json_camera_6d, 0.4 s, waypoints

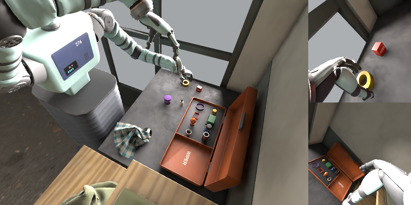R 24 -166 526, 3 64 77, 88 34 -32, 81, tips 13 -10 103, 18 89 104, 3 90 105. L 210 -135 1092, 3 63 77, -85 43 -31, 60, tips 13 -3 105, 18 -75 105, 3 -76 106. Base. Camera 1527, -3 -64 -77
{"right": {"position": [0.024, -0.166, 0.526], "rotation": [0.470, -0.691, 0.550, 0.882, 0.345, -0.321], "gripper": 0.081, "thumb": [0.013, -0.010, 0.103], "index": [0.018, 0.089, 0.104], "middle": [0.003, 0.090, 0.105]}, "left": {"position": [0.210, -0.135, 1.092], "rotation": [0.528, 0.645, -0.553, -0.849, 0.426, -0.314], "gripper": 0.060, "thumb": [0.013, -0.003, 0.105], "index": [0.018, -0.075, 0.105], "middle": [0.003, -0.076, 0.106]}, "base": [0.000, 0.000, 0.000]}

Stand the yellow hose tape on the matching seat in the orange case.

{"right": {"position": [0.023, -0.166, 0.526], "rotation": [0.470, -0.690, 0.550, 0.882, 0.345, -0.321], "gripper": 0.081, "thumb": [0.013, -0.010, 0.103], "index": [0.018, 0.089, 0.104], "middle": [0.003, 0.090, 0.105]}, "left": {"position": [0.210, -0.131, 1.097], "rotation": [0.528, 0.643, -0.554, -0.848, 0.427, -0.313], "gripper": 0.059, "thumb": [0.013, -0.003, 0.104], "index": [0.018, -0.073, 0.105], "middle": [0.003, -0.074, 0.105]}, "base": [0.000, 0.000, 0.000]}
